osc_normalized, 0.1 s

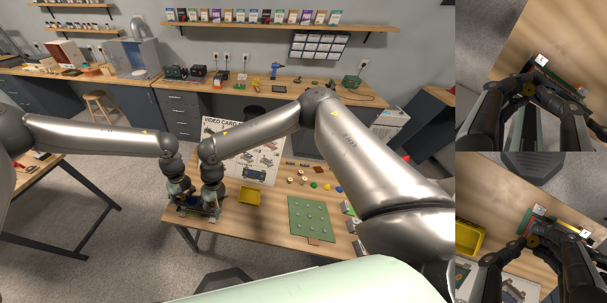R 426 -8 86, 0 4 -100, -18 98 4, 18, tips 0 -16 143, 23 10 143, 0 20 147, -23 8 144. L 475 118 86, -1 4 -100, 18 -98 -4, 18, tips 0 15 143, 23 -7 143, 0 -21 147, -23 -9 144. Base. Head -10 46. Camera 135 -15 699, 68 -12 -72, -17 -98 0

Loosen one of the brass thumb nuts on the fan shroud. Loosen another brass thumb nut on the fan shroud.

[0.001, 0.003, 0.003, 0.000, 0.000, 0.322, 0.95, 0.000, -0.012, 0.006, 0.000, 0.000, 0.000, 0.000, 0.006, 0.005, 0.000, 0.000, 0.000, 0.002, 0.002, 0.001, 0.001, 0.000, 0.323, 0.94, 0.000, 0.011, 0.007, 0.000, 0.000, 0.000, 0.000, -0.006, 0.004, 0.000, -0.006, 0.002, 0.000, 0.000, 0.000, 0.000, 0.000]
